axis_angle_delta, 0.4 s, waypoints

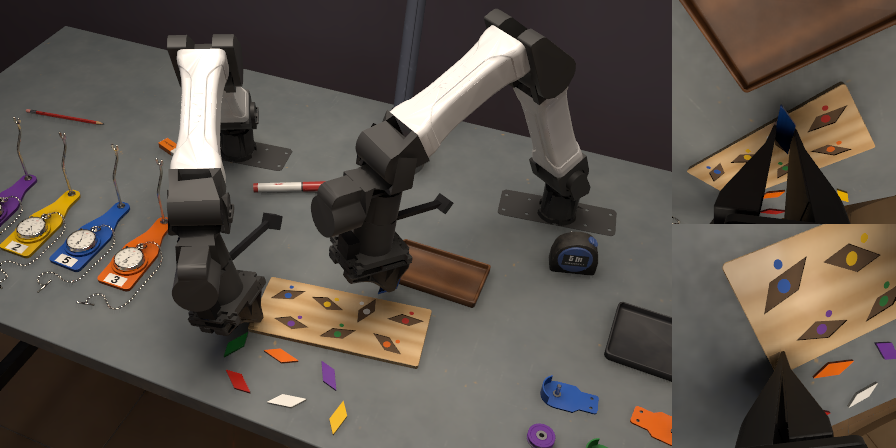R 444 -108 20, 3 27 -96, 12 96 27, 0. L 347 68 48, 11 -8 -99, 71 71 2, 16. Camera 1124 228 913, -69 -22 -69, -29 96 -1

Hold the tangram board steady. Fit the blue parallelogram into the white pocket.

right rotation: -0.10 0.16 -0.98 0.1
left position: 3.5 -2.2 -0.3; rotation: -0.26 -0.18 0.95 9.5; gripper: 0.6
